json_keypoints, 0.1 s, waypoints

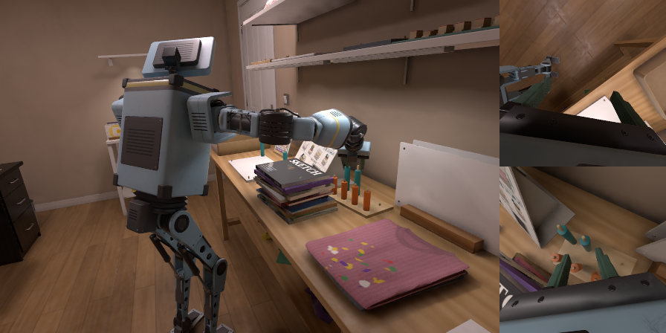R 321 -703 159, 57 8 -82, 12 -99 -2, 46. L 363 295 296, 2 2 -100, 100 -2 2, 110. Base. Camera -791 -989 535, 77 56 -31, 56 -82 -7
{"right": {"points": [252.0, -713.0, 256.6, 316.7, -670.2, 159.3, 324.7, -735.7, 158.2]}, "left": {"points": [360.0, 292.7, 416.2, 427.9, 293.6, 297.8, 297.9, 296.1, 294.7]}, "base": [0.0, 0.0, 0.000]}

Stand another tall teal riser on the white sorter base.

{"right": {"points": [258.8, -717.4, 240.0, 322.9, -674.8, 142.2, 331.6, -740.1, 141.7]}, "left": {"points": [360.2, 293.0, 415.8, 428.0, 293.8, 297.4, 298.1, 296.4, 294.4]}, "base": [-0.3, -0.4, 0.000]}
